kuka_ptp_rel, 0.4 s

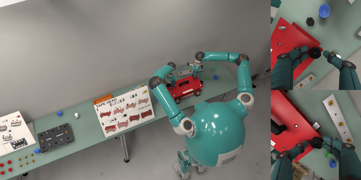R joints 100 56 -82 94 -81 83 -83, 494 -152 976, 0 1 -100, 79 -62 0, 39, tips 0 -29 145, 12 27 146, -12 28 146. L joints 125 44 -117 91 -58 61 93, 493 93 975, 1 1 -100, 80 60 1, 39, tips 0 29 145, 12 -28 147, -12 -28 147. Torso joints 475. Base. Camera -490 720 2639, 52 -18 -83, -38 -93 -4

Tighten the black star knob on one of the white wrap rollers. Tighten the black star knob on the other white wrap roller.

R: PTP_REL {A1 -0.56, A2 -0.04, A3 0.82, A4 0.10, A5 -0.47, A6 0.49, A7 -12.21}
R: GRIP(39.5)
L: PTP_REL {A1 1.52, A2 -0.66, A3 -2.06, A4 0.38, A5 1.21, A6 -1.36, A7 12.15}
L: GRIP(39.3)
